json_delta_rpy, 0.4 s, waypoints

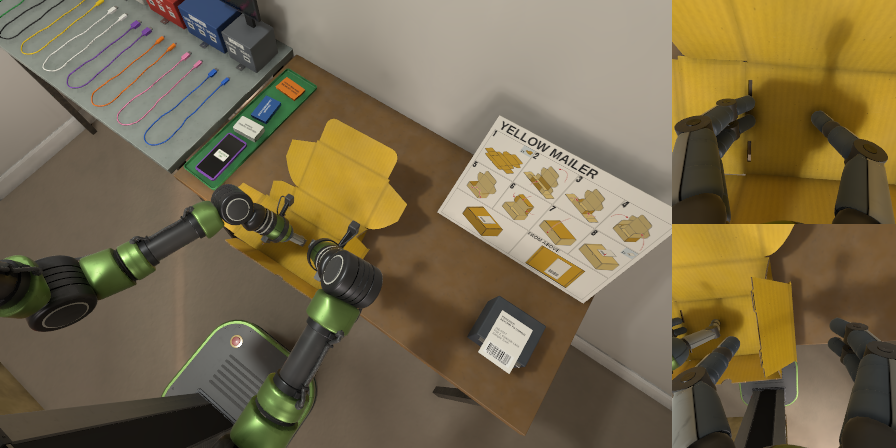R 482 -131 961, 32 -3 -95, 5 -100 5, 99, tips 0 -59 145, 12 57 147, -12 57 146. L 498 62 822, 31 5 -95, 3 -100 -4, 62, tips 0 40 145, 12 -39 147, -12 -40 146. Base. Camera 291 -267 1757, 29 24 -93, 59 -80 -2

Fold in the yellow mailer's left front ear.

{"right": {"position": {"x": 1.8, "y": -7.8, "z": 12.0}, "rotation": {"roll": -0.2, "pitch": 0.2, "yaw": -0.1}, "thumb": {"thumb_x": 0.0, "thumb_y": 0.6, "thumb_z": 0.0}, "index": {"index_x": 0.0, "index_y": 0.0, "index_z": -0.1}, "middle": {"middle_x": 0.0, "middle_y": 0.5, "middle_z": -0.2}}, "left": {"position": {"x": -1.2, "y": 1.2, "z": -11.4}, "rotation": {"roll": 1.0, "pitch": 0.3, "yaw": 0.3}, "grip": 0.56, "thumb": {"thumb_x": 0.0, "thumb_y": 8.8, "thumb_z": 1.1}, "index": {"index_x": 0.0, "index_y": -0.5, "index_z": 0.0}, "middle": {"middle_x": 0.0, "middle_y": 1.7, "middle_z": 0.3}}, "base": {"forward": 0.0, "left": -0.2, "turn_left": 0.0}}
